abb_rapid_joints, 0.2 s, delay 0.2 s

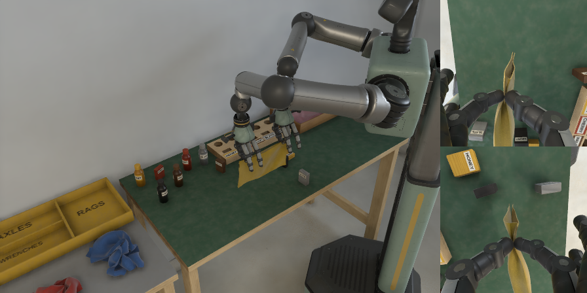R joints 105 4 -105 103 -71 13 47, 423 62 188, -4 4 -100, -80 60 5, 0, tips 0 -9 143, 23 78 145, 0 8 144, -23 77 145. L joints 111 34 -120 100 -72 14 -61, 539 216 187, -2 3 -100, 83 -56 -4, 0, tips 0 -1 143, 23 -78 145, 0 -19 146, -23 -78 145. Torso joints 773. Base. Camera 138 1371 1083, 32 -76 -57, -93 -36 -6
T_ROB_R: MoveAbsJ [105.1,3.5,-104.7,102.9,-70.7,13.3,46.9], vmax, fine, tool0;
T_ROB_R: g_MoveTo 0.0;
T_ROB_R: Set_thumb [0.0,-9.4,143.5];
T_ROB_R: Set_index [23.0,77.8,144.9];
T_ROB_R: Set_middle [0.0,7.7,144.4];
T_ROB_R: Set_ring [-23.0,77.4,145.2];
T_ROB_L: MoveAbsJ [111.4,34.2,-120.0,99.9,-71.9,14.5,-61.2], vmax, fine, tool0;
T_ROB_L: g_MoveTo 0.0;
T_ROB_L: Set_thumb [0.0,-1.3,143.3];
T_ROB_L: Set_index [23.0,-78.0,144.9];
T_ROB_L: Set_middle [0.0,-18.8,145.7];
T_ROB_L: Set_ring [-23.0,-77.9,144.6];
Set_torso [773.3];
Set_base [0.0,0.0,0.0];

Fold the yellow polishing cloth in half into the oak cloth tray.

T_ROB_R: MoveAbsJ [109.7,3.3,-105.8,103.7,-68.5,17.4,48.2], vmax, fine, tool0;
T_ROB_R: Set_thumb [0.0,-3.5,141.4];
T_ROB_R: Set_index [23.0,78.1,145.2];
T_ROB_R: Set_middle [0.0,-0.4,141.3];
T_ROB_R: Set_ring [-23.0,77.5,145.1];
T_ROB_L: MoveAbsJ [113.6,34.2,-119.1,100.1,-73.8,16.6,-61.4], vmax, fine, tool0;
T_ROB_L: Set_thumb [0.0,-6.6,141.2];
T_ROB_L: Set_index [23.0,-77.8,145.0];
T_ROB_L: Set_middle [0.0,-8.9,142.6];
T_ROB_L: Set_ring [-23.0,-77.5,144.8];
Set_torso [774.6];
